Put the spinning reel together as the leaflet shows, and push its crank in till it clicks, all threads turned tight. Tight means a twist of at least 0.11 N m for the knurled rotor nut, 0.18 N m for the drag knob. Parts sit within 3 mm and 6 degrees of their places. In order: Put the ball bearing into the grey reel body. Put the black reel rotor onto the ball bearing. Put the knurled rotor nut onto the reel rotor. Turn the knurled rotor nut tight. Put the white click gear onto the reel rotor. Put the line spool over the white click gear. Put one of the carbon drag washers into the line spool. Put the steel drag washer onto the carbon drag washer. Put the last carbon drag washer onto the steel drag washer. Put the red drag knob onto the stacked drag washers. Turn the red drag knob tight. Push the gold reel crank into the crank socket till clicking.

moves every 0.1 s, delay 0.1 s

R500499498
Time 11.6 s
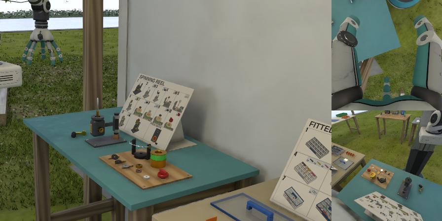C515 R358582766500600500426500567158t500410647i585472647m553573647r447573647l415472647e338462685

Ri502499499l498499499
Ri510497495l490497495
Ri519494489l481494489
Ri518494489l482494489
Ri516495489l484495489
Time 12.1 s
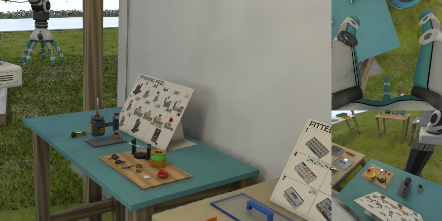C515 R358582766500600500426500567158t500410647i598468640m553573647r447573647l402468640e338462685

Ri512496491l488496491
hold
hold
R501499498
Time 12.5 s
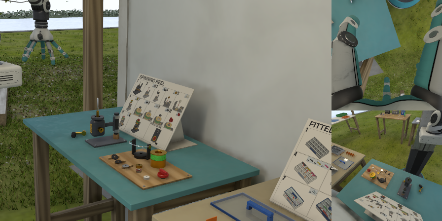C515 R358582766500600500426500567158t500410647i612463629m553573647r447573647l388463629e338462685

R506499493t500504500m498497500r502497500
R513499486500502500500t500507500m496494500r504494500
R523499476500506500500t500510500m494492500r506492500
R531500468500510500500t500510500m494492500r506492500
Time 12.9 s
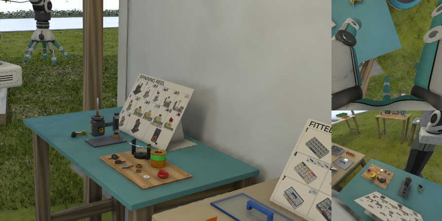C515 R361582762500600500427500569153t500416647i613463629m550568647r450568647l387463629e339461683

R537499463500515500500t500509500m494492500r506492500
R539499461500519500500t500507500m494491500r506491500
R540500460500521500500t500505500m494491500r506491500
R540500460500522500500t500505500m494491500r506491500
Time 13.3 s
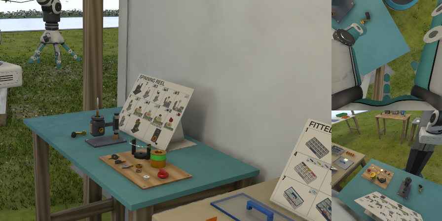C515 R376582747499600500445499584128t500427647i613463629m542558647r458558647l387463629e340459674

R540500460499522500500t500506500m493491500r507491500
R540501460499522500500t500507500m493491500r507491500
R540501460499522500500t500508500m493491500r507491500
R540501460499522500500t500508500m493491500r507491500
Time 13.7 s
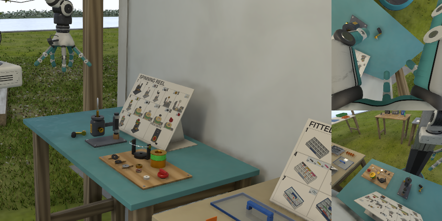C515 R392583729498600501475499597105t500434647i613463629m534547647r466547647l387463629e341458668

R541501460500522500500t500508500m493491500r507491500
R541502460500521499500t500508500m493491497r507491497
R540502460499521499500t500509500m493490493r507490493
R540502460499522500500t500510499m493490489r507490489
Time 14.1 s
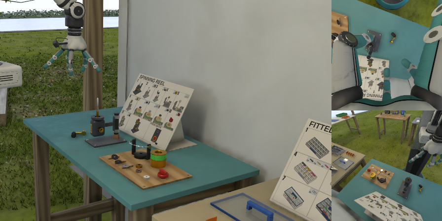C515 R408584712498600502506498600080t500445647i613463629m526536645r474536645l387463629e343458665

R541502460499522500500t500510499m494491488r506491488
R541503460499522500500t500511495m494492492r506492492
R540503460500522500500t500511492m494492497r506492497
R540504460500522500500t500511489m494492499r506492499
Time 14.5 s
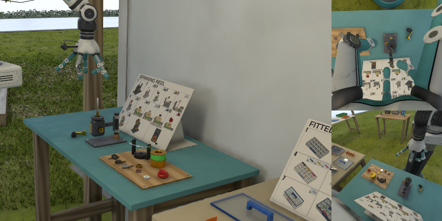C515 R424585694497600502538499593052t500458644i613463629m518525633r482525633l387463629e350459665

R540504460499522499500t500510491m497495500r503495500
R540504461499522499500t500510494m498496499r502496499
R540505461500522499500t500509498m499498500r501498500
R540506461500521500500t500507499
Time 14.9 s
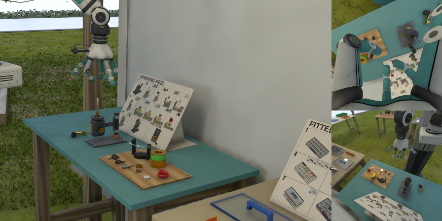C515 R441587677498600503566499576033t500471633i613463629m514518633r486518633l387463629e361462662

R540507461499521500500t500505499
R539507461499522500500t500501498i499500501m497497498r503497498l501500501
R539508461500522499500t500502500i500501500m499500500r501500500l500501500
R538509461500521499500i500501500m500501500r500501500l500501500
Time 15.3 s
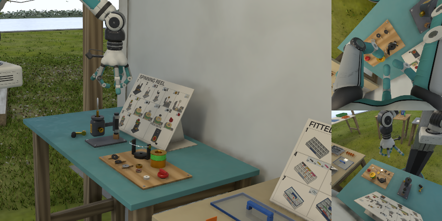C515 R457590660498600504586499551026t500477632i613463629m512516632r488516632l387463629e374467658

R537511462500521499500i500500499l500500499
R537513463500522499500i503499497l497499497
R536517464500521499500
R534520466500519499500i504498496l496498496
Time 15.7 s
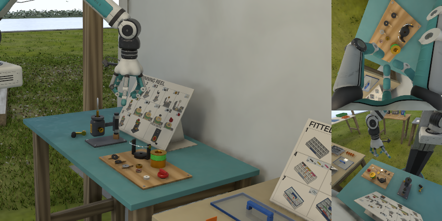C515 R471595645500600505597499525027t500478633i610465632m512518633r488518633l390465632e386476651

R527522473500514499500
R519523481500509499500
R509519490i501500499l499500499
R503513496499501499500
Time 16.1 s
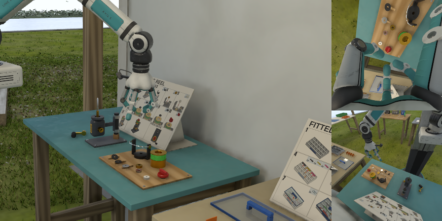C515 R483606632501600505600499503027t500478633i613463629m512518633r488518633l387463629e397487645

R500506499
hold
R498499500500500500500
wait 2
R499502500e500503500
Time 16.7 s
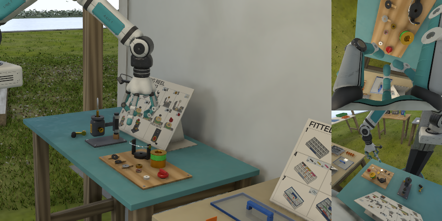C515 R484608631501600504600499503027t500478633i611464631m512518633r488518633l389464631e399489644

R499507500e500508500
R499513500e500515500
R499518500e500519500
R498523500e501522500
